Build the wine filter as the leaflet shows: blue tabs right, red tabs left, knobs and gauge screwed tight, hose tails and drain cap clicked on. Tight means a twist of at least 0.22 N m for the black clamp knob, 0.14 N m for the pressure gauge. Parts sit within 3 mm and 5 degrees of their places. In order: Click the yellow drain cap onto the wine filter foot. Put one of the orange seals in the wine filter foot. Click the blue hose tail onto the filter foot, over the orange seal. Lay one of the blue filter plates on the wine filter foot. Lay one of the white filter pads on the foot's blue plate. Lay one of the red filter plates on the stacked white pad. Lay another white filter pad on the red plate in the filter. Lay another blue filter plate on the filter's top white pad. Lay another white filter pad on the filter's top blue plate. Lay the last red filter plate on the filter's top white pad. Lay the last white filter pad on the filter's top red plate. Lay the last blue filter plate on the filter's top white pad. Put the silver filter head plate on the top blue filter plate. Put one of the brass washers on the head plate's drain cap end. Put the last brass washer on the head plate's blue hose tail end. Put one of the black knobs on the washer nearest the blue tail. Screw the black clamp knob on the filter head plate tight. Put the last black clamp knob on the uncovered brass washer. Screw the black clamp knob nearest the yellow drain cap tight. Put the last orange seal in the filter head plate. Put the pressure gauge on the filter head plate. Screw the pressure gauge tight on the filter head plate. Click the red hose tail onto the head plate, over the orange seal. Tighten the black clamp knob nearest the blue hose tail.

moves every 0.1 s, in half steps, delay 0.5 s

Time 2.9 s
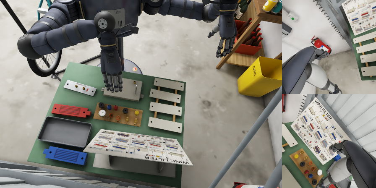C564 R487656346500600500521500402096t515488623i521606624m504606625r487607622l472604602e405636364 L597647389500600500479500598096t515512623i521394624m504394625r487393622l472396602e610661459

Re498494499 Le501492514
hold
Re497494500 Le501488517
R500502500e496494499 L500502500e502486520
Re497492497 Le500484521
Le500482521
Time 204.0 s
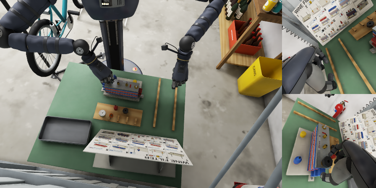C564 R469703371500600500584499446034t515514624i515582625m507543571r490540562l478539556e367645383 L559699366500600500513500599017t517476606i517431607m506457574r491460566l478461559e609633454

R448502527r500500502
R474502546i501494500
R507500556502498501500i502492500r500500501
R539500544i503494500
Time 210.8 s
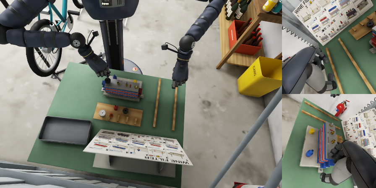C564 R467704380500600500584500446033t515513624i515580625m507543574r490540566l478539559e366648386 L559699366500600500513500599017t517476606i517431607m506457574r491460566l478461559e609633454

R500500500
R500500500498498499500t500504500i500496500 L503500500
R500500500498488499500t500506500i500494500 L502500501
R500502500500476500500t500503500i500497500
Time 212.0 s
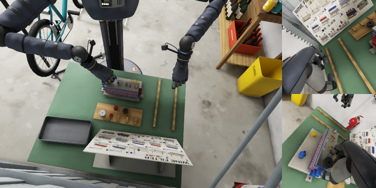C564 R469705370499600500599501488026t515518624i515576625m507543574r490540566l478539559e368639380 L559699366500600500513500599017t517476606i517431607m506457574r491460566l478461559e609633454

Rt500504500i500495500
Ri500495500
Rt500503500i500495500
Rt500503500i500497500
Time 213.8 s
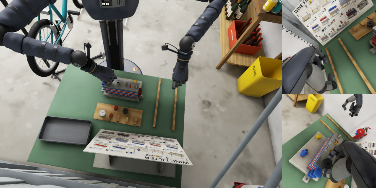C564 R470705370500600500599500486014t513526624i516567625m507543567r490540559l479540554e369637379 L559700366500600500513500599017t517476606i517431607m506457574r491460566l478461559e609633454

R497500500500526500500
R499500502500512500500
R500500500500504500500r500501499l500501500
hold
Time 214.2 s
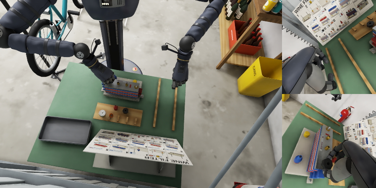C564 R470705370500600499586500449015t512525624i516566625m507544564r490541557l479541552e369645381 L559699366500600500513500599017t517476606i517431607m506457574r491460566l478461559e609633454

Rt507522493i502478493r500501499
hold
R497500500500502500500
R497500500500510500500
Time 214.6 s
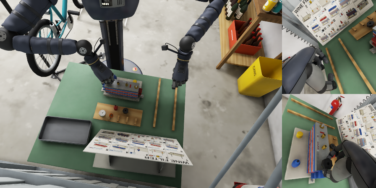C564 R470705370500600500580499439015t513525624i516566625m507545563r490542557l478541551e370647382 L559699366500600500513500599017t517476606i517431607m506457574r491460566l478461559e609633454

R500500500500520500500
R500500500500534500500e519516493
R499500502500544500500
R499500502500552500500
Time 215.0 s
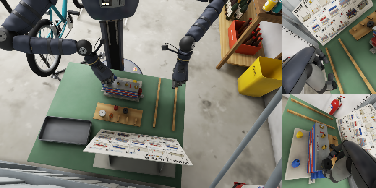C564 R470705370500600499579499439015t513526624i515567625m507545563r490543556l478542551e370647382 L559699366500600500513500599017t517476606i517431607m506457574r491460566l478461559e609633454

R499500502502556501500t507522494
R499500502500558503500
R499500502499556502500
R499500502500550500500e549530492
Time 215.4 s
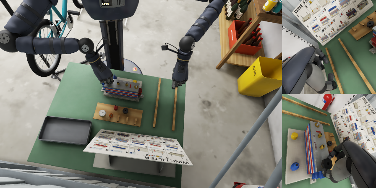C564 R470705370500600499564499423015t514525624i515567625m507545563r490543556l478542551e373651381 L559699366500600500513500599017t517476606i517431607m506457574r491460566l478461559e609633454

R499500502500540500500
R499500502500526503500t509522493
R499500502500512503500
hold
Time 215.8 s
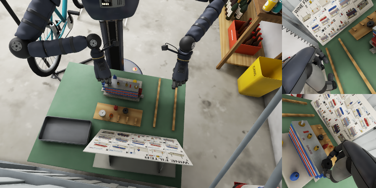C564 R470705370500600499528499404015t513525624i515567625m507545563r490543556l478542551e383660380 L559700366500600500513500599017t517476606i517431607m506457574r491460566l478461559e609633454

R499500502500502500500
hold
hold
Rt505512497i501489497
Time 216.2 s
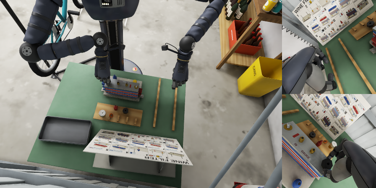C564 R470705370500600499509500400015t513525624i515567625m507545563r490543556l478542551e389663379 L559700366500600500513500599017t517476606i517431607m506457574r491460566l478461559e609633454

Rt500501500i500500501
Rt500499500i500501500
Rt500497500i500502500
Rt501496500i500503499
Rt501492500i500508499m500499503r500499502l500499501
Rt502495500i500508499m500499506r500497503l500500503
Ri500504500m500500506r500498506l500499504
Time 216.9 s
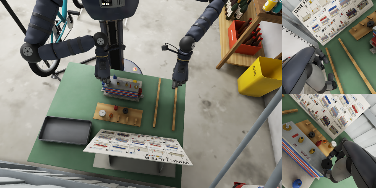C564 R470705370500600499508499400016t513525624i515568626m507545563r490543556l478542551e389663379 L559699366500600500513500599017t517476606i517431607m506457574r491460566l478461559e609633454

Rm499500506r500499504l501497504 L502500501
Rm499500506l501498504
R500500500500492500500r500500502l501499504
R500500500500480500500r500500502
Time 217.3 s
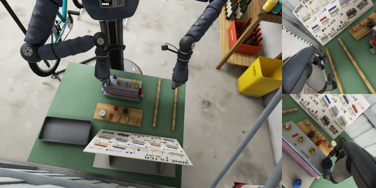C564 R470705370500600500508500400026t513518624i515575625m507544564r490542557l478541552e389663379 L559699366500600500513500599017t517476606i517431607m506457574r491460566l478461559e609633454

R500500500500460500500r500500502
R500500500500436500500r500500502e438454505
R497500500500418500500r500500502 L497498500
R497498500501408498500
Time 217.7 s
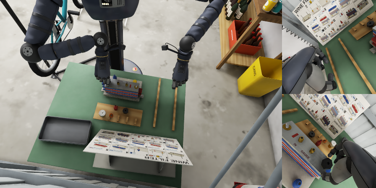C564 R470705370500600500508500400028t515517624i515577625m506544573r490540562l478539557e389663379 L559699366500600500513500599017t517476606i517431607m506457574r491460566l478461559e609633454

R497500500501406498500
R498498499501408498500e459432502
R500500500501412498500
R500498500501420498500e497434482
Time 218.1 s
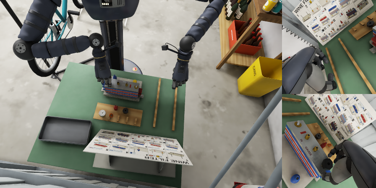C564 R470705370499600499543500410028t515517624i515577625m506544574r490540565l479539559e378655380 L559699366500600500513500599017t517476606i517431607m506457574r491460566l478461559e609633454

R500498500501428498500
R500498497501432498500
R500500497501432498500 L500500500
R501498498501436498500
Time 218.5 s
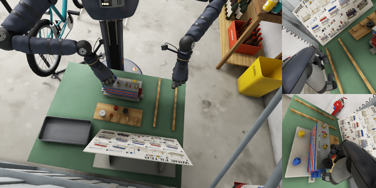C564 R470705370499600499590501457028t515517624i515577625m506544574r490540566l479539559e369641380 L559699366500600500513500599017t517476606i517431607m506457574r491460566l478461559e609633454

R502498501501448498500
R502500501501464498500t501505500i500495500
R499500502500482500500
Rt500504500i499495500
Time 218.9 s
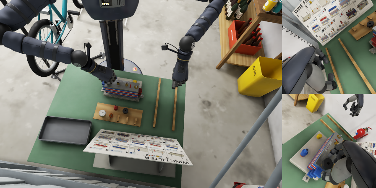C564 R470705370500600499600500509028t515517624i515577625m506544574r490540566l479539559e372633376 L559699366500600500513500599017t517476606i517431607m506457574r491460566l478461559e609633454

Rt500503500i500495500
R500500500t500503500i500495500 L500500500
Rt500503500i500495500
Rt500503500i500495500
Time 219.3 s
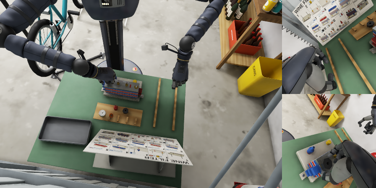C564 R470705370501600500591499541024t515519624i515574625m506544574r490540566l479539559e376634374 L559699366500600500513500599017t517476606i517431607m506457574r491460566l478461559e609633454

Rt500499500i500499500
Rt500508498i501491497m500500499r500500499l500500499
Rt501517496i502482495m500500497r500500497l500500497
R498500499500504500500t502522494i503478493l501500497
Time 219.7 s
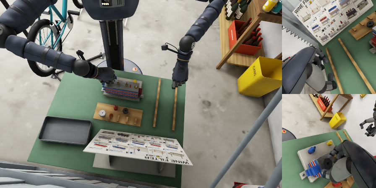C564 R470705370500600500591500542018t515523624i515569625m506544574r490540566l479539559e376634374 L559699366500600500513500599017t517476606i517431607m506457574r491460566l478461559e609633454

R498500499500516500500i503479493m500500497r500500497
R498500499500532500500t502522494i504478493m500500497r500500497l501501497e484486507
R498502499499552502500i503478492m500500497
R498502499500566500500m500500497r500500497l500500498e473506519
R500500500500572500500t507521494m500500497r500501497l500500498e466544531
R498500496500576500500
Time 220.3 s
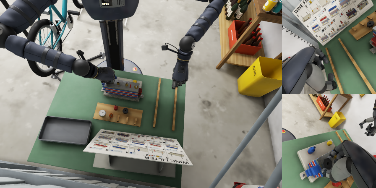C564 R470705370500600500593500537014t515526624i515566625m506544571r490540563l479539556e375634374 L559699366500600500513500599017t517476606i517431607m506457574r491460566l478461559e609633454

R497500495498572499500t513522494m500500497r500501498l500501498
R497500495498564499500
R497500495499558502500t515522494i503479493m500501498r500501499l500501499
R497500495499556502500
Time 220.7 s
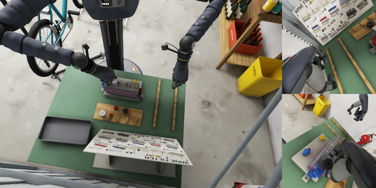C564 R470705371500600500600500495014t507526623i516566625m506544567r490540559l479540553e370636378 L559699367500600500513500599017t517476606i517431607m506457574r491460566l478461559e609633454

R495500496500550500500
R497500497500540500500t516522493r499501499l500501499
R497500497499526502500
R496500499499514502500t518523493i500479493m500500499r500501499
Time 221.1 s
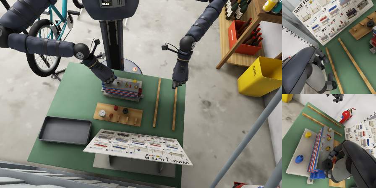C564 R471705370500600500587500451014t507526623i516565625m506544564r490541557l478541552e369645381 L559699367500600500513500599017t517476606i517431607m506457574r491460566l478461559e609633454

hold
hold
hold
R497502500502510501500
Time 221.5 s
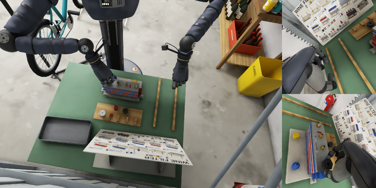C564 R471705370501600500570499429014t508526623i518565625m506545563r490542556l478542551e372650382 L559699366500600500513500599017t517476606i517431607m506457574r491460566l478461559e609633454

R497500500502520501500
R497500500500530500500
R497502500499540502500
R497502500500540503500
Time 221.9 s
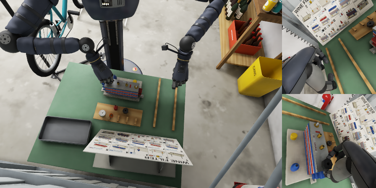C564 R470705370500600499569499428014t510526624i517566625m506545562r490543556l478542550e372651382 L559699366500600500513500599017t517476606i517431607m506457574r491460566l478461559e609633454

R497500500502534501500
R497500500500522500500
R497502500500512500500
hold
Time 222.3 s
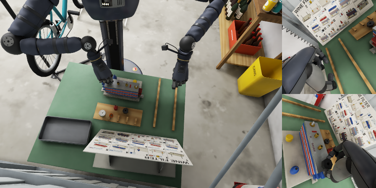C564 R470705370500600499554499416015t511526624i517566625m506545562r490543556l478542550e376655381 L559699366500600500513500599017t517476606i517431607m506457574r491460566l478461559e609633454

hold
R497500500500508503500
R497500500502516501500e516504493
R497502500500526500500
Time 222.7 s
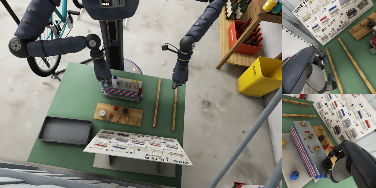C564 R470705370500600499540499408015t510526624i517566625m506545562r490543556l478542550e379658381 L559699366500600500513500599017t517476606i517431607m506457574r491460566l478461559e609633454

R497500500500532500500
R497500500502530501500
R497502500500526503500
R496502502499518502500
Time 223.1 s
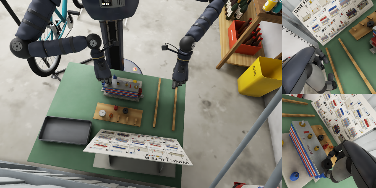C564 R471705370500600500536500407014t509526624i517566626m506545562r490543556l478542550e381659380 L559700366500600500513500599017t517476606i517431607m506457574r491460566l478461559e609633454

Rt517523493i502481493
R509500505
R512500505 L504502501
hold
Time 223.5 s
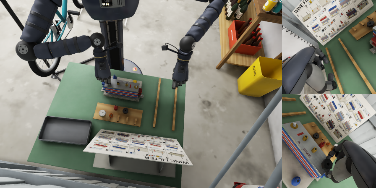C564 R469705369499600499517500401014t510526624i516565625m506545562r490543556l478542550e386662380 L559699366500600500513500599017t517476606i517431607m506457574r491460566l478461559e609633454

R509500505501500498500
R502500501500500500500 L503500503
hold
hold
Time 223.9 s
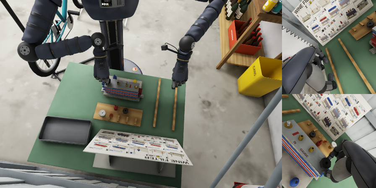C564 R469705369499600499514499401013t511527624i515565625m506545562r490543556l478542550e386663380 L559699366501600500514500599017t517476606i517431607m506457574r491460566l478461559e609633454

hold
R500500500500500500500
hold
hold
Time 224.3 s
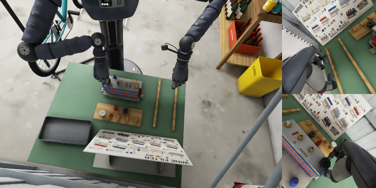C564 R468705369499600499514499401013t513526624i515564625m506545562r490543556l478542550e386663380 L559699367501600500513500599017t517476606i517431607m506457574r491460566l478461559e609633455

hold
Rt511521493i502483495
R510500503t506510498i501492498
R516500506501500498500t499500500i500501500
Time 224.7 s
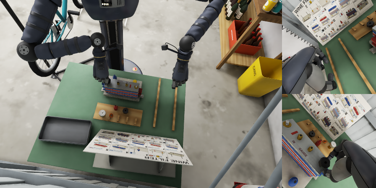C564 R468705369499600499514499401013t515526624i515564625m506545562r490543556l478542550e385663380 L559699367500600500513500599017t517476606i517431607m506457574r491460566l478461559e609633455

R519500506t500498500i500501500
Rt501497500i500502500
Rt503497500i500502500
Rt502495500i500506500m500499503r500499502l500499502
R502500501501500498500i500507500m500499506r500499504l500499503
Rm500500506r500497505l501498506
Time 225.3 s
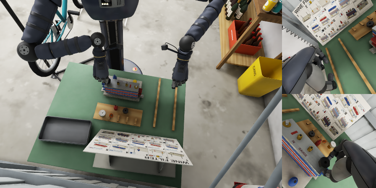C564 R469705369499600499513499401015t512526624i515566625m506545562r490543556l478542550e387663380 L559699367501600500513500599017t517476606i517431607m506457574r491460566l478461559e609633455

Ri500502500m500500506r500499506l501499503
Rm500500506
R500494500r500501503l500500502
R500484500500498500500r500500502
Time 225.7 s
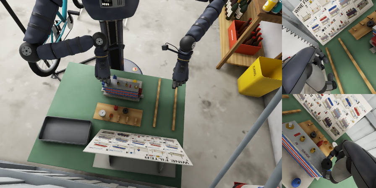C564 R470705370499600499514499401022t514520624i515571625m506544564r490542557l478541552e388664379 L559699367500600500513500599017t517476606i517431607m506457574r491460566l478461559e609633455

R504470493500494500500m500500501r500500502
R513458482500488500500m500500501l500500502
R524464468500480500500
R535480456500470500500
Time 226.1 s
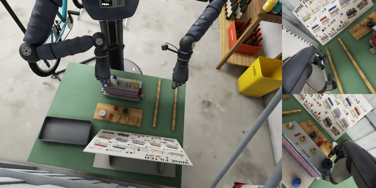C564 R470705370500600500513500401026t515518624i515575625m506543572r490540563l479540556e388663379 L559699367500600500513500599017t517476606i517431607m506457574r491460566l478461559e609633455

R540500447500464500500l501499501e499472486
R542514441500462500500e500476487
R542522441498460499500e505484491
R544526443498460499500e511490491
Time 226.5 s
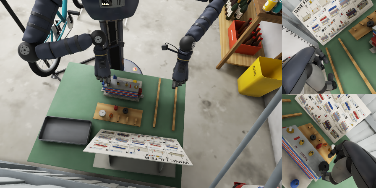C564 R472698367500600500520500402026t515518624i515575625m506543574r490541566l478540558e388659377 L559699367500600500513500599017t517476606i517431607m506457574r491460566l478461559e609633455

R544532443500462497500
R544538443500462497500
R541548446498464499500
R536560452498466499500
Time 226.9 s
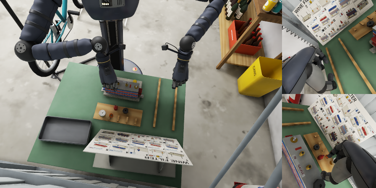C564 R481699356499600500545500410026t515518624i515575625m506543574r490541566l479539560e389655374 L559699367500600500513500599017t517476606i517431607m506457574r491460566l478461559e609633455

R528570464500474500500
R519576477500484500500
R510566488498490499500
R504548495e509514505
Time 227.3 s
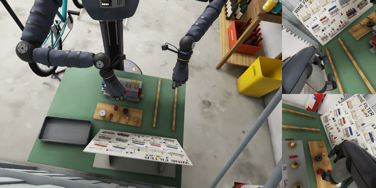C564 R490706343500600500568500427026t515518624i515575625m506543574r490541566l479539560e394654372 L559699367500600500513500599017t517476606i517431607m506457574r491460566l478461559e609633455

R500524500
R499510502
hold
R500500500
